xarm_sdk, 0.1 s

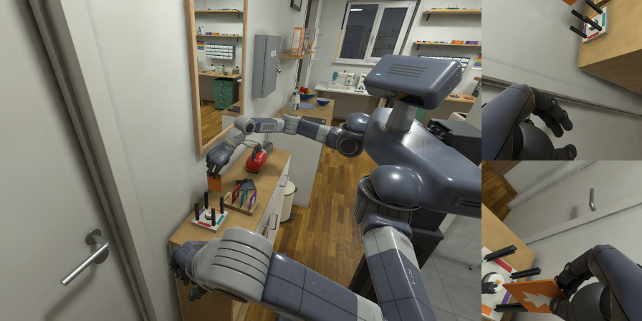R 608 -11 212, 39 -3 -92, 24 97 7, 0, tips 15 40 124, 24 54 126, 6 54 125, -10 42 57, -21 41 52. L 465 471 276, 29 19 -94, -55 83 0, 16, tips 15 -31 124, 24 -62 125, 7 -62 125, -10 -40 66, -21 -39 60. Base. Camera 318 698 712, 21 -84 -49, -96 -26 3
right.set_servo_cartesian([608.3, -11.2, 211.9, 175.6, 22.5, 164.4])
right.set_gripper_position(0)
right.move_thumb(15.0, 40.0, 124.3)
right.move_index(24.1, 54.4, 125.5)
right.move_middle(5.7, 54.1, 125.0)
right.move_ring(-9.5, 42.0, 57.2)
right.move_little(-21.4, 41.0, 52.0)
left.set_servo_cartesian([465.2, 471.5, 275.8, 180.0, 20.2, -146.5])
left.set_gripper_position(138)
left.move_thumb(15.1, -31.4, 124.3)
left.move_index(23.6, -62.1, 125.3)
left.move_middle(6.5, -61.9, 125.4)
left.move_ring(-9.7, -40.2, 66.2)
left.move_little(-21.4, -39.0, 60.0)
base.move(0.0, 0.0, 0.0)

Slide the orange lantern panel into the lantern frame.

right.set_servo_cartesian([609.7, -4.4, 208.6, 176.2, 24.2, 170.4])
right.move_thumb(15.3, 46.9, 122.3)
right.move_index(23.4, 51.3, 124.5)
right.move_middle(6.1, 50.3, 123.9)
right.move_ring(-9.6, 42.2, 57.1)
right.move_little(-21.1, 41.0, 52.0)
left.set_servo_cartesian([465.1, 471.5, 275.6, 179.9, 20.3, -146.5])
left.set_gripper_position(143)
left.move_thumb(15.2, -30.9, 124.3)
left.move_index(23.8, -63.0, 125.5)
left.move_middle(6.5, -62.1, 125.5)
left.move_ring(-10.5, -40.3, 66.2)
left.move_little(-20.9, -39.1, 60.4)
base.move(0.0, -0.2, 0.0)
